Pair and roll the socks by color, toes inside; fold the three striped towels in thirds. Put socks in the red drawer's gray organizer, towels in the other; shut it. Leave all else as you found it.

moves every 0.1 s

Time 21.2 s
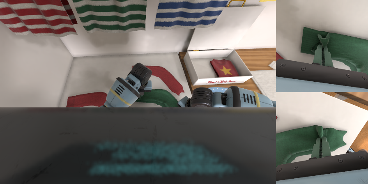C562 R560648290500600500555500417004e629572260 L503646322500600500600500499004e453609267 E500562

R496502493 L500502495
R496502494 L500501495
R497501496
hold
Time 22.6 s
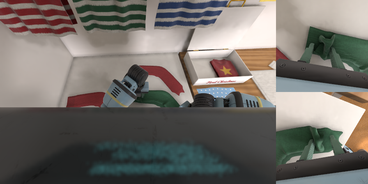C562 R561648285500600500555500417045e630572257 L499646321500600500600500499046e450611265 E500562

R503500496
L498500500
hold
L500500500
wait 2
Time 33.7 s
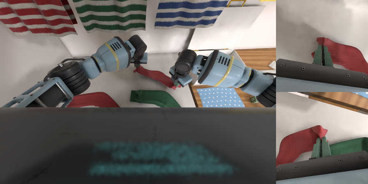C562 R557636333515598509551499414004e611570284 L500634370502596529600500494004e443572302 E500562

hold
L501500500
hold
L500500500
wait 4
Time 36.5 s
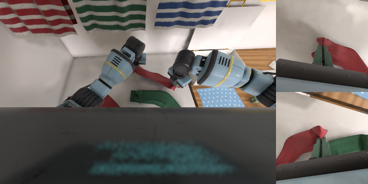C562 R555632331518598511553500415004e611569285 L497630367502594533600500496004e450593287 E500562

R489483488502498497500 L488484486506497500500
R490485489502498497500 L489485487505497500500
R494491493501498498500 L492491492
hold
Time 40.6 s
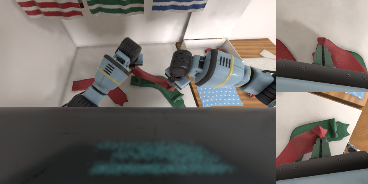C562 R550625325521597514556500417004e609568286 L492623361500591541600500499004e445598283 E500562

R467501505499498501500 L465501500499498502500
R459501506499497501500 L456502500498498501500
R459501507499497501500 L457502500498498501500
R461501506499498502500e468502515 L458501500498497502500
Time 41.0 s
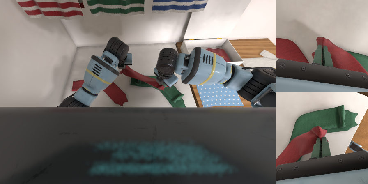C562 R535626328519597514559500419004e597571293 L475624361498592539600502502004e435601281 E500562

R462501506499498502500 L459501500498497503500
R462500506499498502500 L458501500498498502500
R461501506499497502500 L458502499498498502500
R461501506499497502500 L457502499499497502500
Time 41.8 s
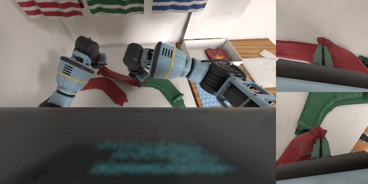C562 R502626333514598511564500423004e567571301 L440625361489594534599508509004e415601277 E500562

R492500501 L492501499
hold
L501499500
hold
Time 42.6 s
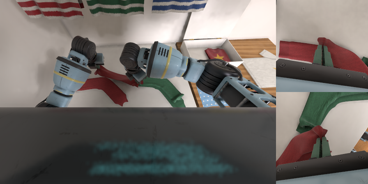C562 R500626334513598511564500423004e565571301 L437625361489594534599509509004e414601277 E500562

hold
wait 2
Le509504498
Le519508496
L501501500e523510496
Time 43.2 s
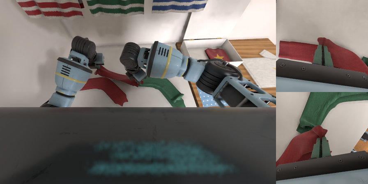C562 R500627334513598511564500423004e565571301 L438625361489594534599508509004e418602276 E500562

Le523509497
hold
Le507502499
hold
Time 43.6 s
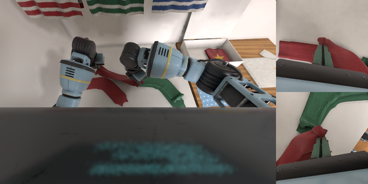C562 R500626334513598511564500423004e565571301 L438625361489593534599509509004e424605275 E500562

hold
hold
R483501502500499500500 L481501499499499501500
R466502504499498501500 L463502498498497502500
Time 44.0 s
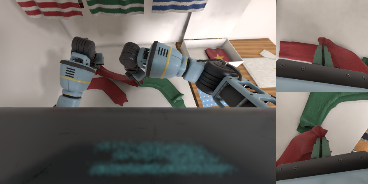C562 R497627334513599511565500424004e562571301 L435625361488594533599510509004e423605275 E500562

R458502504499497501500 L454503498498497502500
R459502505499497501500 L455503498498497502500
R461502505499498501500 L457502498498497502500
R464501504500498502500e461491494 L460501498498497502500
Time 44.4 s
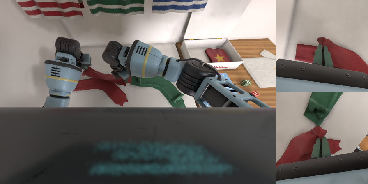C562 R482627336512599510567499426004e544570300 L418626360484594530598512513004e414603273 E500562

R477501502e477493496 L474501499
L491500500500499501500
hold
hold
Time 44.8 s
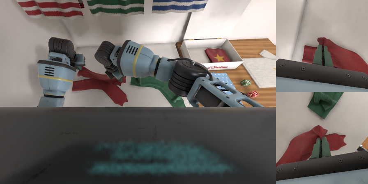C562 R474628337510599510568501427004e538568299 L409626360482594528598514515004e411602273 E500562

L500500500
hold
hold
R500500500 L500501500
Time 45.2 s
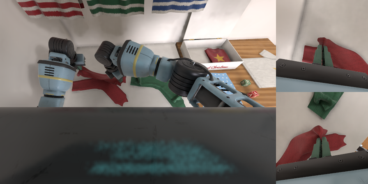C562 R474628337510599510568501427004e538568299 L409626360482594529598514515004e411602273 E500562

hold
hold
hold
R499506498499500501500 L499506497498500499500
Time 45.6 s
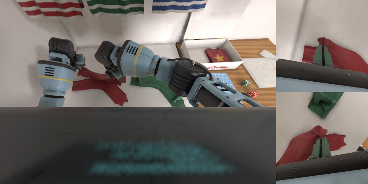C562 R474628337510599510568501427004e538568299 L409627360482594528598514515004e411603273 E500562

R498513496498500501500 L498513495496499499500
R498516495498500501500 L498516494495499499500
R498516495498500502500 L499516495496499499500
R498516496 L499516495496499499500
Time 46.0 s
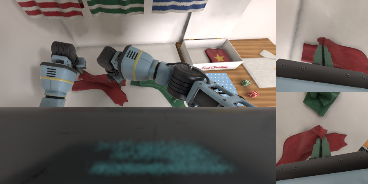C562 R473635335507599507568500427004e538571297 L408634358483596522598513516004e411603272 E500562

R498516495499500502500 L499516494495500500500
R496514491499500502500 L497514490494500500500
R496515488498500502500 L496514486494499499500
R495515486 L495514484494499498500
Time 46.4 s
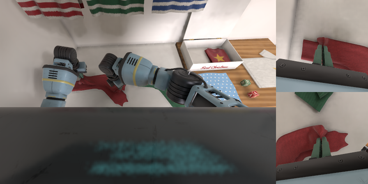C562 R471641331505600505568500427004e538575295 L407640353484598513598514515004e411604271 E500562

R495514486498500501500 L496515484493499499500
R494511485498500502500 L495512484494499499500
R494508484498500503500 L495509484496499499500
R494508483497500503500 L494507483497499499500
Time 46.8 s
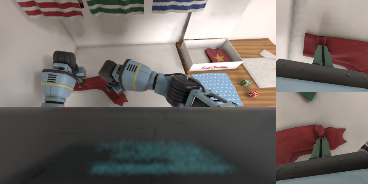C562 R469646324502600502568501427004e538580293 L405645346486599506598513516004e410605268 E500562

R494507485497500502500e502505498 L495507484497499500500
R497504491e501502500 L497504490498500500500
R499501497e501500500 L499502497
hold
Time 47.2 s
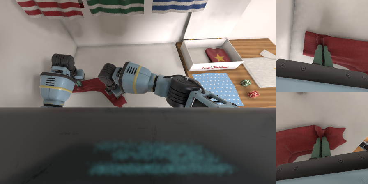C562 R467647321500600500568500427004e538581292 L404646342486599503598514515004e409607265 E500562

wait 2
L500500500
hold
L501500500
hold
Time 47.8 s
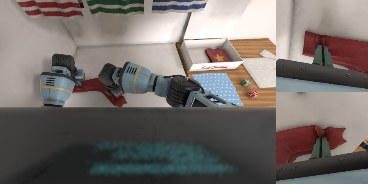C562 R467647321500600500568500427004e538581292 L404646343486599503598514515004e409607265 E500562

hold
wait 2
R500501499500500501536 L499500500500500500526
R500501497 L498500499
R501501496500500500500 L497501499
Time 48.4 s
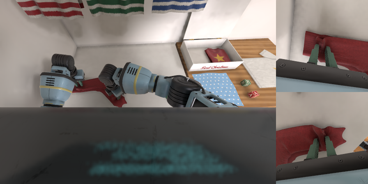C562 R467647320499600500568500427027e539581292 L403646342486599503598514515026e409607265 E500562

R500501496 L498501499
R500501497 L498501499
R500501497 L498501499
L498500499
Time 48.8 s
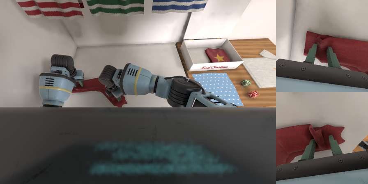C562 R468648319500600500568500427040e539582292 L402647342486599503598514515030e408607265 E500562

R500500499 L499500499
hold
hold
hold
R501488500 L503489499
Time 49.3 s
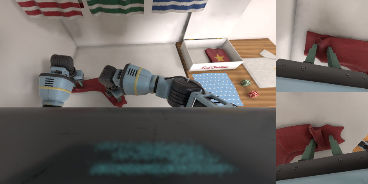C562 R468648319500600500568500427040e539582292 L402646342486599503598514515030e408607264 E500562

R502476500 L505478498502500500500
R503470500 L506473498
R507473499 L507477496502501501500
R521481499500501500500e525495509 L515484495501505500500
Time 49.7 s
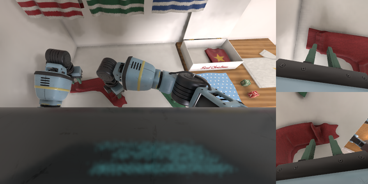C562 R470636319499600500568501427040e543579295 L406636340485599507598514514030e408607264 E500562

R537490498500502500500 L524494491500509499500
R546496497500503500500 L528499490500511499500
R546496496500503500500 L529499490500512498500
R545496496500503499500 L528499490500512498500
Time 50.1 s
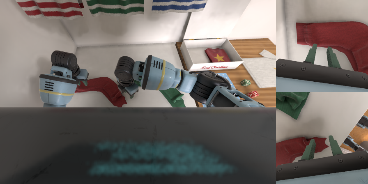C562 R489633317499600501565501424040e562580296 L417635336489599509599512498030e410609261 E500562

R545495497e544498498 L527499490500511498500
R546495498499502500500e544496496 L528499490500511499500
R546496497499503500500e544497493 L528499490499512499500
R545496496500503500500e542498491 L528499490499512498500
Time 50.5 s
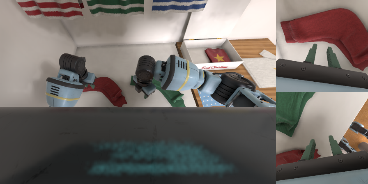C562 R509631315499600500562501421040e581580294 L429634331492599510598510481030e412611259 E500562

R544496497500503499500e541496489 L528499490500512498500e502502497
R542497496500503499500e538495487 L530501489499512499500e498499499
R540499495499502500500e536495485 L532503488498512501500e498498502
R540501495499502500500e535495483 L533505488498512501500e501499503
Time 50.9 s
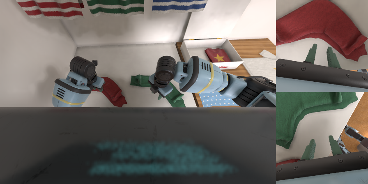C562 R525630314500600500559500419040e598578288 L441635327494599510593509465030e413611259 E500562

R540500496500502500500e534493482 L533504488498513501500e502499504
R539500495500503500500e533492481 L533504488498513501500e504499506
R539501495 L533505488498512501500e506499507
R539500495500502499500 L533505488498512501500e508499507
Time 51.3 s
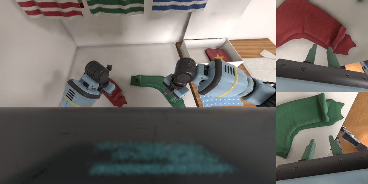C562 R544630311500600500556500417040e613575280 L457637321494599508584510446030e414611261 E500562

R539500495500502500500 L533504489498513501500e510499507
R539500495500503500500 L533504488498513500500e511499507
R536500496 L530504489498512500500e512499507
R522500497 L519503493e508500505
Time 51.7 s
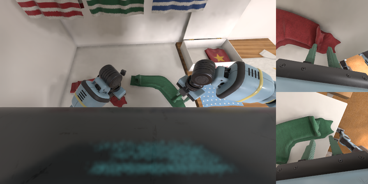C562 R559630309500600501553501416040e624569270 L470639316494600506572509432030e419611264 E500562

R508500499 L506501497499502500500e503500502
R500500500 L500500500
R499500500500501500500
hold
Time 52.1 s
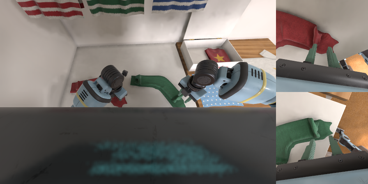C562 R560631309500600500553501415040e626569268 L470639316494600506572508431030e420610264 E500562

hold
L500504499500500500540
L500508499500500500540
L500509499500500500540
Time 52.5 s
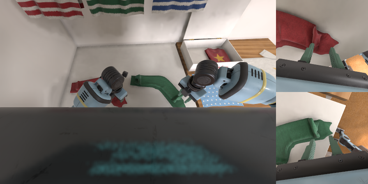C562 R560631309500600500553501415040e626569268 L470641316494600506572508431052e420611264 E500562

L501509499500500500537
L501509499
L500508499
L500505499
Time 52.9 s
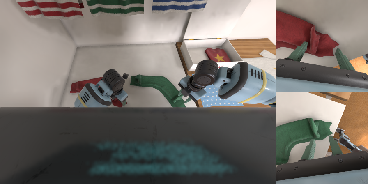C562 R560631309500600500553501415040e626569268 L471644315494600506572508431082e420611263 E500562

hold
hold
hold
L500504500
L500508500
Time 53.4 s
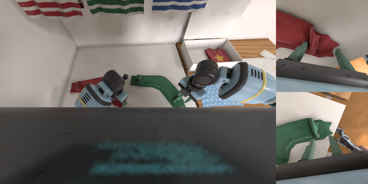C562 R560631309500600501553501415040e626569268 L471646315494600506572508431082e419612262 E500562

L499509500
L499508500
L500506500
hold
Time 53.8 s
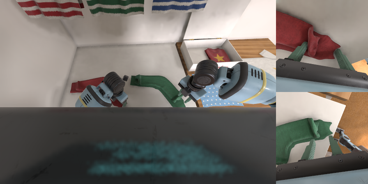C562 R560631309500600501553501415040e626569268 L471649315494600506572508431082e419612261 E500562

hold
L500503500
L500504500
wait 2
L500504500500500501497
L500503500
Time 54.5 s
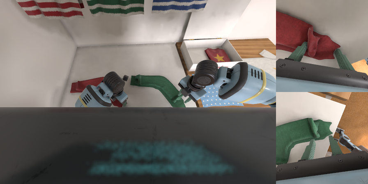C562 R560631309500600500553501415040e626569268 L471649315495600505572507431079e419612261 E500562

L499503500
L498503501501500501497
R500499501 L498503502500500500500
L498503502500500500497
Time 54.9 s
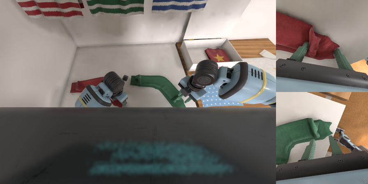C562 R560630309500600501553501415040e626569268 L471649316496600505572507431073e419612261 E500562

L497503502
L497503501500500501497
L497504501
L497504501499499500497
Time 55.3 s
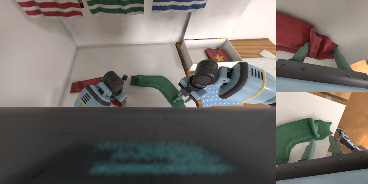C562 R560630309500600501553501415040e626569268 L470649316496600505572506431067e419612262 E500562

L497504502
L497504502500500501497
L497503502500500501500
L497504501500500501497
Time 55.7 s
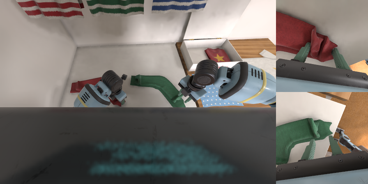C562 R560630309500600501553501415040e626569268 L469649317497600504572505431062e418612262 E500562

hold
L498504500500500501497
hold
L499503500500500501497
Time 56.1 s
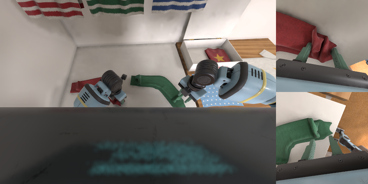C562 R560630309500600501553501415040e626569268 L469649317497600504572505431057e418612262 E500562

hold
L499503500500500500497
hold
L499503499499500501497
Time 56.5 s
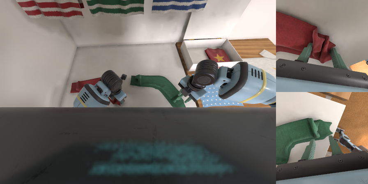C562 R560630309500600501553501415040e626569268 L469649317497600504572505431051e418612262 E500562

hold
L500503499500500500497
L500503499500500500500
L500503499499500500497
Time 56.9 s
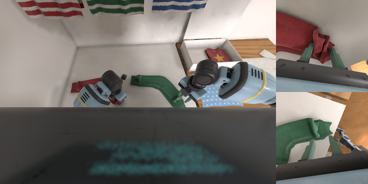C562 R560630309500600501553501415040e626569268 L469649317497600504572505431046e418612262 E500562

hold
L500503499500500500497
hold
L500503499499500500497
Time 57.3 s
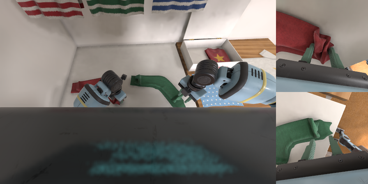C562 R560630309500600501553501415040e626569268 L469649317496600505572506431040e418612262 E500562

hold
L500503499499500500497
hold
L500503499500500500497
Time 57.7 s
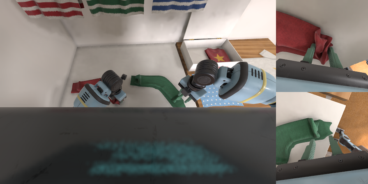C562 R560630309500600501553501415040e626569268 L469649317496600504572506431035e418612262 E500562

hold
L500503499499500500497
hold
L501503499499500500497
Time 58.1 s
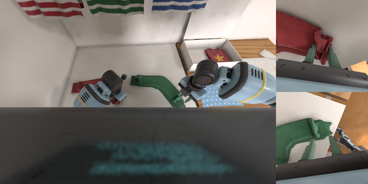C562 R560630309500600501553501415040e626569268 L469649317496600504572506431030e418611262 E500562

hold
L501503499499500499497
hold
L500504499499500500497
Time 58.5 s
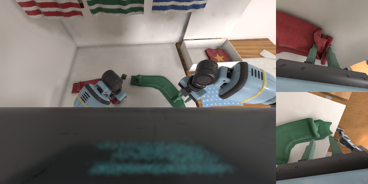C562 R560630309500600501553501415040e626569268 L469649317496600504572506431025e418611262 E500562

hold
L501503498500500500497
hold
L500504498499500499497
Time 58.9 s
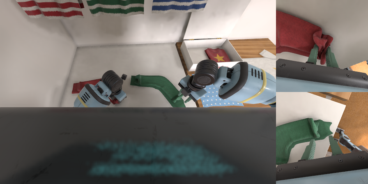C562 R560630309500600500553501415040e626569268 L469649317496600505573507431020e418612262 E500562

hold
L500504499499500500497
hold
L501504498499500499497
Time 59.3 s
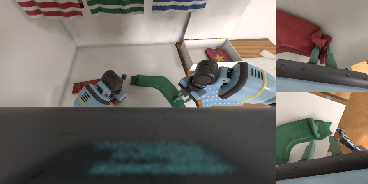C562 R560630309500600501553501415040e626569268 L469649317496600505573506431018e418611262 E500562

hold
L501504498499501500497
hold
L501504498499500500497
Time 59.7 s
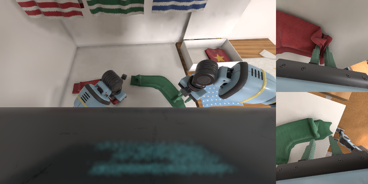C562 R560630309500600501553501415040e626569268 L469649317496600505572506431012e418611262 E500562

hold
L501504499499500499497
hold
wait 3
L500503499499500500497
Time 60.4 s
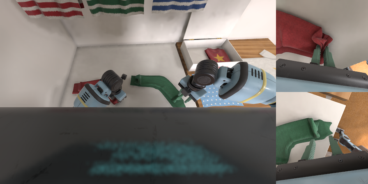C562 R560630309500600501553501415040e626569268 L469649317496600504572506431010e418611262 E500562

L499503500
L498503501
L497502502
L497502502500500499497
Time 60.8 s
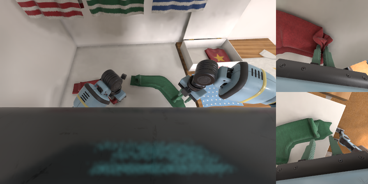C562 R560630309500600501553501415040e626569268 L468649317496600504572506431009e418611262 E500562

L497502502
hold
hold
L499502501
hold
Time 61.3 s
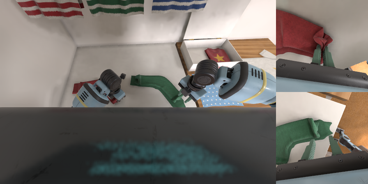C562 R560630309500600501553501415040e626569268 L468649318497600504572505431008e417611262 E500562

hold
hold
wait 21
L500497499496500497500
L501492498492500493500
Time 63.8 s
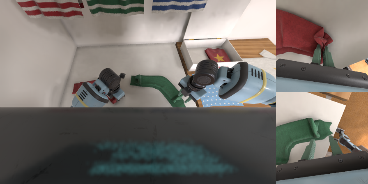C562 R560630309500600500553501415040e626569268 L468648318499600500572501431008e417611262 E500562

L502489499491500490500e496495507
L503488499491500490500e491492510
L501489500491500490500e488490511
L499491502491500490500e487490511
